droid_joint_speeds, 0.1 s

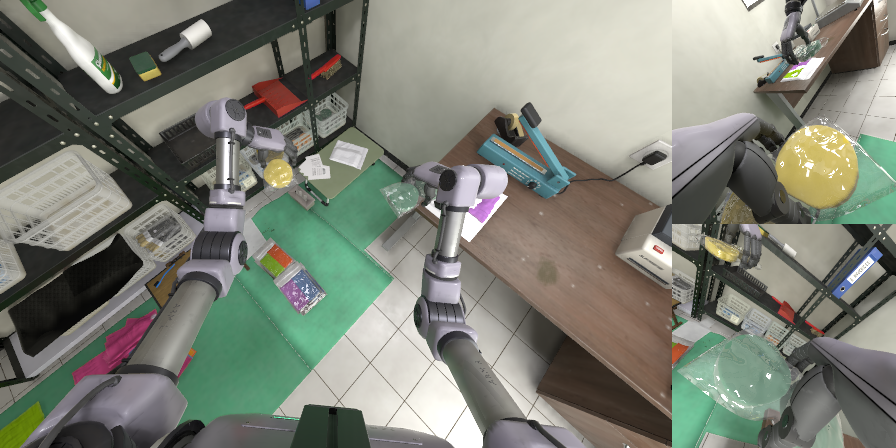R joints 27 1 100 23 -93 -28, 582 -211 913, 2 2 -100, 81 59 2, 72, tips 16 0 124, 24 87 125, 5 88 126, -14 84 122, -36 83 109. L joints 48 6 65 42 -97 -62, 647 221 919, 1 -3 -100, -35 93 -4, 74, tips 15 2 124, 24 -87 125, 5 -87 125, -14 -83 122, -36 -83 109. Torso joints 437. Base. Camera 216 5 1525, 36 3 -93, 8 -100 0

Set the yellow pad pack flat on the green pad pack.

[0.00, -0.05, -0.01, -0.04, 0.01, 0.00, 0.40, 0.000, 0.000, 0.000, 0.000, 0.000, 0.000, 0.000, 0.000, 0.000, 0.000, 0.000, 0.000, 0.000, 0.000, 0.000, 0.02, 0.03, -0.02, 0.01, -0.01, -0.02, 0.39, 0.000, 0.000, 0.000, 0.000, 0.000, 0.000, 0.000, 0.000, 0.000, 0.000, 0.000, 0.000, 0.000, 0.000, 0.000, 0.000, 0.013, 0.321, 0.56]
